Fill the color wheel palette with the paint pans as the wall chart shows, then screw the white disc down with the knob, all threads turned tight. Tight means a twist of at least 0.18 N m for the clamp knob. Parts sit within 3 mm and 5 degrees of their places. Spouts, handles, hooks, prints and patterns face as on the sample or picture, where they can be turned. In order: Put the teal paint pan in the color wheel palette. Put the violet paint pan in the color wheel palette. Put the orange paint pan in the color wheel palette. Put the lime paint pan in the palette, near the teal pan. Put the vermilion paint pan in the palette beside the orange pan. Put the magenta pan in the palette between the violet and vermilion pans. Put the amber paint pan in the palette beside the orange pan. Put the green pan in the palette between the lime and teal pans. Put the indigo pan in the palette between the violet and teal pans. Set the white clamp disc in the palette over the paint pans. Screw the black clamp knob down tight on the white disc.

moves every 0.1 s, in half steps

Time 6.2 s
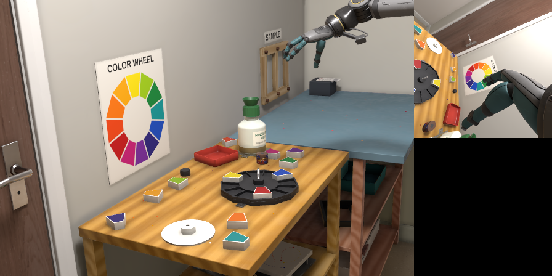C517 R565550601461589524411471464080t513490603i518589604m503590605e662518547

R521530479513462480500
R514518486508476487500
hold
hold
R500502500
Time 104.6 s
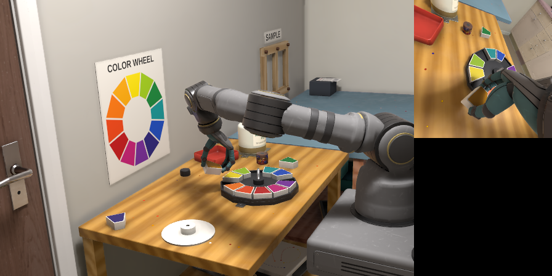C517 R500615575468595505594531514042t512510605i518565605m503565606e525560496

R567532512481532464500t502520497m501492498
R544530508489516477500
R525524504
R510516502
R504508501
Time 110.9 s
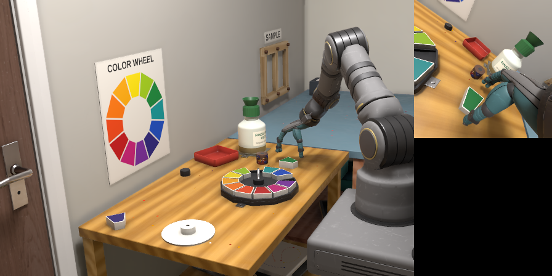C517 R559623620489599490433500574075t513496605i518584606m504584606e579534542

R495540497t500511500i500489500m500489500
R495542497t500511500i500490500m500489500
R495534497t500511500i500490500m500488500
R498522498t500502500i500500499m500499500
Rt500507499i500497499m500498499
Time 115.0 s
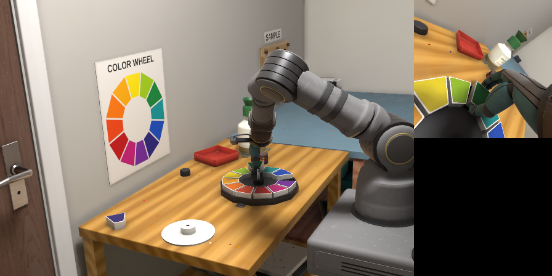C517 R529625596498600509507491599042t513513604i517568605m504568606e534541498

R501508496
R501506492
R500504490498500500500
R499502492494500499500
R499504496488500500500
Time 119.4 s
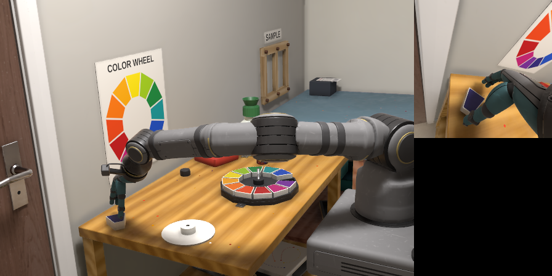C517 R436623532476597491466500594077t512494604i518584605m504584606e526566475

hold
R500500502
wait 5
R503498504
hold
hold
hold
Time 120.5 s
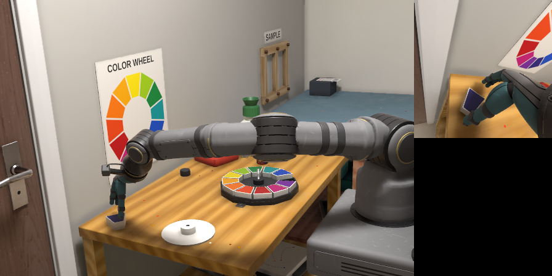C517 R436623532476597491466500594077t512494604i518584605m504584606e526566475

hold
R498512500t500506500i500494500m500495500
R498524500t500512500i500489500m500490500
R496536501t500512500i500488500m500489500
R496538501500498502500t500511500i500489500m500489500
R496530501t500506500i500490500m500488500
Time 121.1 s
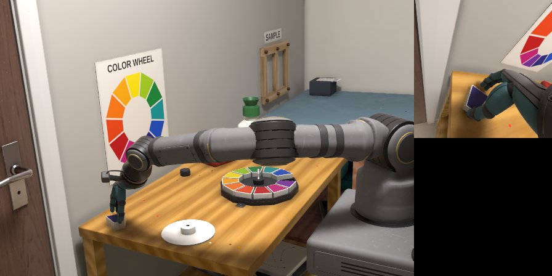C517 R435628532476597491466500594053t513507605i518571605m504573606e526568476

R498520502t500506500i500497500m500498500
R500508502t501513499i499494499m500497499
Rt501520497i499490499m500497499
Rt501520497i499488499m500495499
R500498502t501520497i500486498m500493499
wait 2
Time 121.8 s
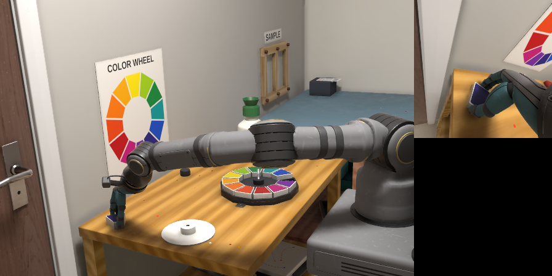C517 R435630532475597491465500594043t513512605i518567605m504568605e526569476

Rt501520496
R502496502500502500500
R509480503498506498500
R519462503498514498500
R545442503496532501500
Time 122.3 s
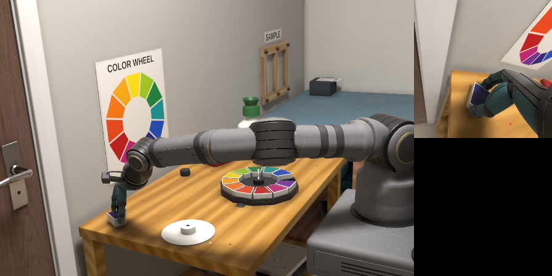C517 R436627532476597491469501595043t512512605i518567605m504568605e526568475

R574432505496552503500e522476442
R606432508493576505500e535480424
R632438515491592509500
R649448520492600515500
R657456525492602517500
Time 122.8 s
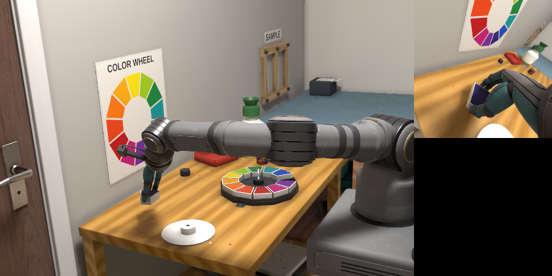C517 R458615535468595502522506597043t512512605i518567605m504568605e532564462

R660466529492600517500
R661474533492598515500e526500460
R659480539494592511500e518504473
R656484545495588507500e508508487
R653488552496582501500
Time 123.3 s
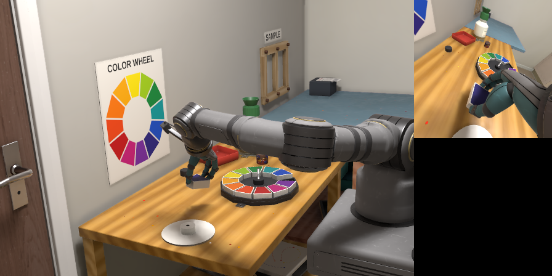C517 R489610542465592520575514565043t512512605i518567605m504568605e537563454

R650492556497578494500
R649496563498572488500
R646500567499568482500
R642504572498560476500
R639508576498554472500e456524571
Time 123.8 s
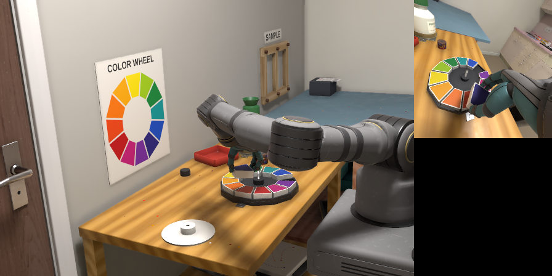C517 R519610555486594530597506524043t512512605i518567605m504568605e533564460

R636514583496546470500e456528581
R630520586494538471500e457528593
R620526583492530473500e464530594
R604532575494522477500
R582536563495514482500
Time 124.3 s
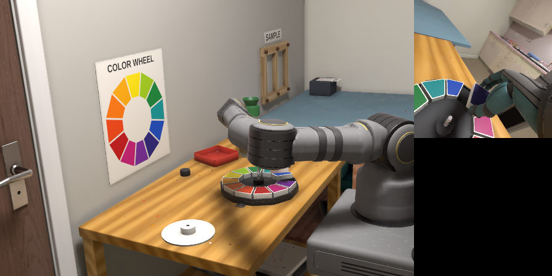C517 R543615571511596527599488501043t512512605i518567605m504568605e525569477

R562540547498506488500
R539534529
R520524515
R509514507
hold
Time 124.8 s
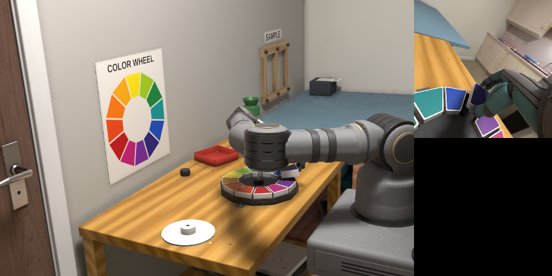C517 R550620576515595526599485499043t512512605i518567605m504568605e524573483

hold
hold
hold
R498508500502502498500
R496518501501504496500
R496526501501504496500
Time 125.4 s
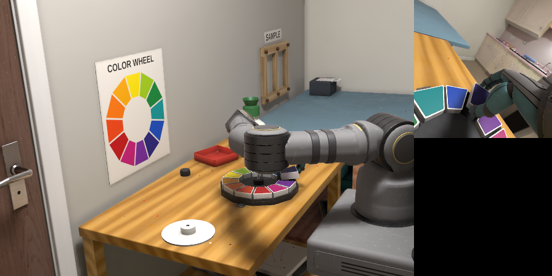C517 R550622576517595526599483498043t512512605i518567605m504568605e524574484

R498526500
R498520502t503520496
R498512502
R494506501
R492504501
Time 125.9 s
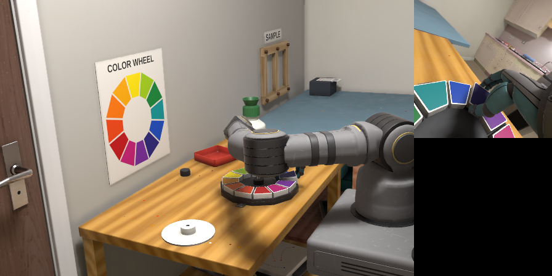C517 R549625576518595527598483497042t513512605i518567605m504568605e524576484

R490504501501500504500
R492504501501500506500
R496504503500500514500
R500506502501500518500
R504508501499500522500
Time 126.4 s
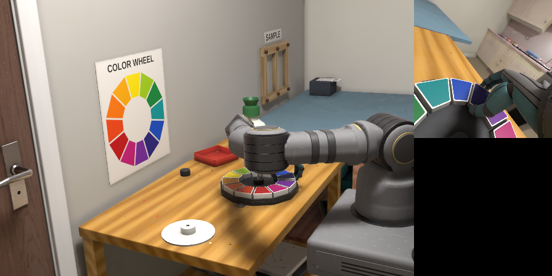C517 R548626576511596527599490497042t512513605i518567605m504568605e524574484

R506508501501500522500
R504506501500500516500
hold
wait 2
R500502502t502515498i499489499m499495500
Rt500505500i500496500m500498500
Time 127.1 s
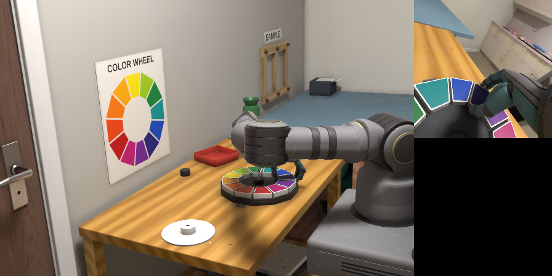C517 R548627576503596527600498498043t513512605i518568605m504568605e524571484

R500500502t500499500i500501500m500501500
R500498502t500499500i500501500
R500488502t500499500i500502500m500502500
R500476500500498500500t500498500i500502500m500503500
R491466491500490498500t501493500i500506500m500506500
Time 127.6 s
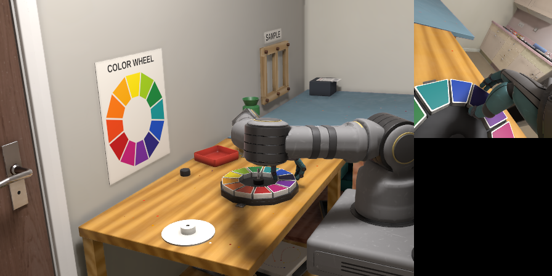C517 R548625576502596527600498498049t512509605i518570606m504571605e524570484

R477462479502478498500t501491500i500507500m500508500e509492454
R451464457507456495500t500493500i500505500m500505500
R428470436513436494500t500497500
R407476417518416495500
R395480405519404495500
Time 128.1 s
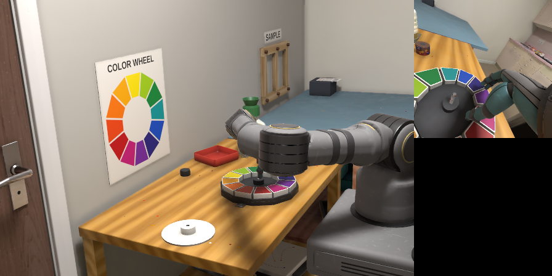C517 R536618565494594533594494535062t513502605i518576606m504577605e529569465

R388486397519396495500
R383490396517392493500
R381494396510392488500
R379496397505392481500e591460434
R380500399498394474500e569444463
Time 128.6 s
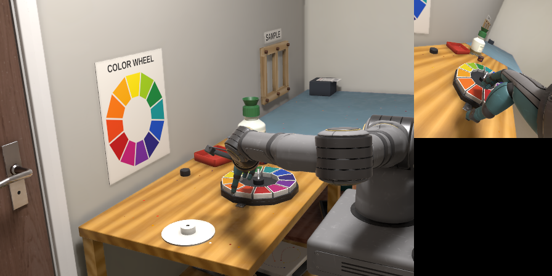C517 R512617545477593530545483588062t513502605i518576606m504577605e550564441

R380502401491394467500e547424491
R381506405486396462500e523406521
R383510408484400458500e505398544
R390512415484406460500e491404560
R402514426484416464500
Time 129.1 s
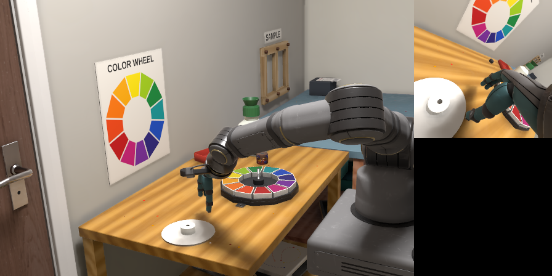C517 R489619525490599508475490596062t513502605i518576606m504577605e555548444

R418518437486428474500
R436520451489444481500
R457520468492462489500
R475516483495478495500
hold
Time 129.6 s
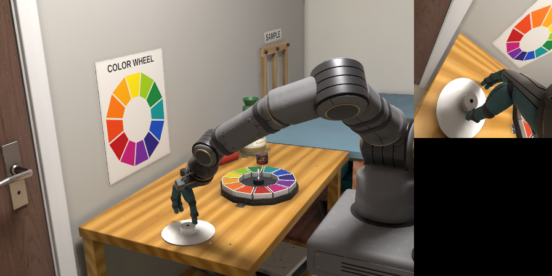C517 R479623517500600501445499584062t513502605i518576606m504577605e551540454

hold
R500502500
hold
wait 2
R503514504t500501500i500498500m499497500
R503528504t500507500i500493500m499492500
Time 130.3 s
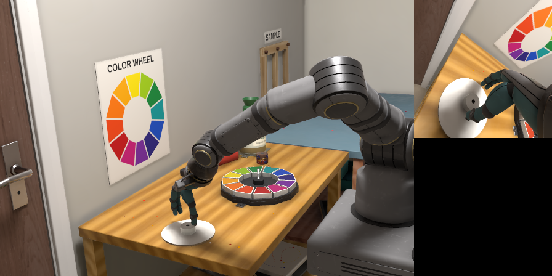C517 R479624516500600500445500583062t513502605i518576606m504577605e550539454

R505540503t500510500i500489500m500488500
R503542504t500510500i500489500m500488500
R503534504t500510500i500489500m500488500
Rt500510500i500489500m500489500
Rt500510500i500494500m500495500
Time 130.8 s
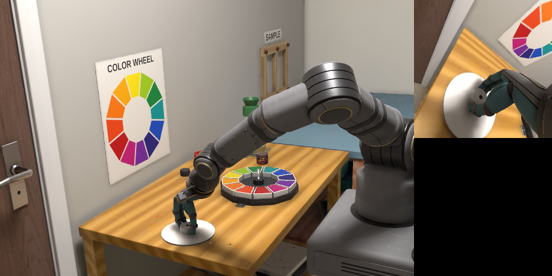C517 R479631517500600500445500583032t513515605i518560606m503560605e548542455

Rt500503500i500498500m500499500
R500500500t501508498i499494498m500498499
Rt501517495i499488496m500494497
R500498502t502523493i499484495m500491497
R500498502
Rt501517496i499488497
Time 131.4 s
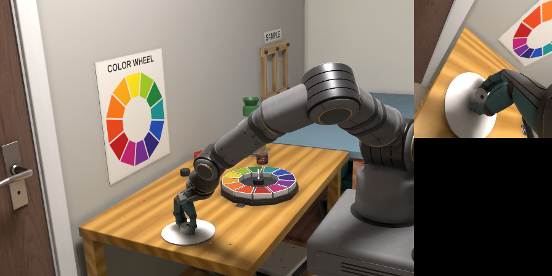C517 R479631517500600500445500583027t513518604i518557605m503558605e547542455

Rm501493498
hold
hold
R501480506
R504460514500498500500
R509438533500494500500
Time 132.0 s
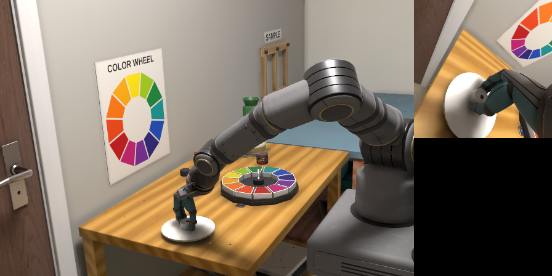C517 R479627517500600500444500583027t513517604i518557605m503558605e548540455

R515424556500490500500
R525422585500484500500t501519495i500486496m500492498
R539426609500478500500t502522494i500485496
R551438624500474500500t502524493i499484495m500491497
R562450628498472500500
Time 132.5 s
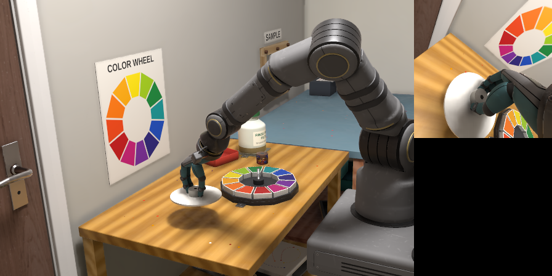C517 R486614536500600500434500575027t513518604i518557605m503558605e553525471

R572462629498470500500
R581468625500470500500m501491497e571448639
R591474620502470500500e574464618
R598480613502470502500e569476595
R607486605502470502500e562486576
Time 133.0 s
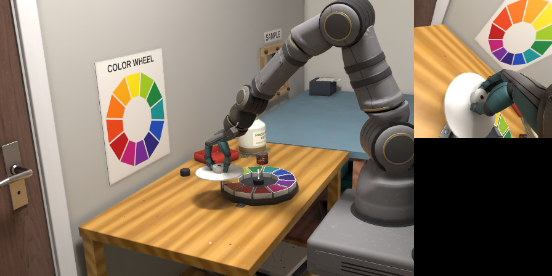C517 R502609559500600499420501560027t513518605i517557605m503558605e566515498

R616494598502470502500
R616502586502470502500
R610510573502474500500
R591516555502478500500
R573522542500484500500
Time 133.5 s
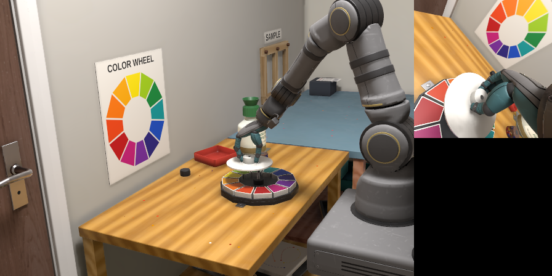C517 R523610574500600500411500545027t513518605i517557605m503558605e573515508

R550520525500490500500
R530518514500494500500
R515512506
R505506503
hold
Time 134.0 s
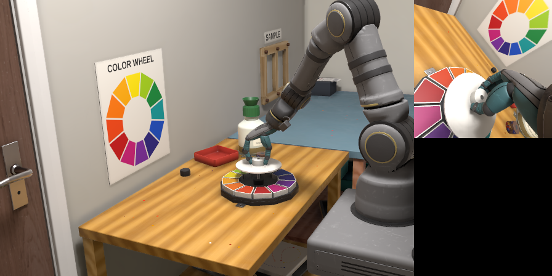C517 R529613576500600500409500542027t513518605i517557605m503558605e573516511

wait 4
R500500500
hold
hold
R498500498
R497502496500500498500
R497504494
R497506496
